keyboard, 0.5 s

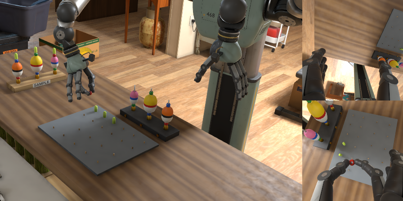R -187 695 1373, 44 87 -22, -45 0 -90, 10, tips 0 -17 145, 23 91 138, 0 12 147, -23 90 138. L 249 500 1085, 0 100 0, -82 0 57, 126, tips 0 76 145, 23 -74 147, 0 -74 147, -23 -74 147. Base. Camera 844, 4 46 88, 100 -8 0

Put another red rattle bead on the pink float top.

R> d89 r26 w54 q12 x10 thumb 0 1 0 index 0 -4 2 middle 0 -1 -1 ring 0 -3 2
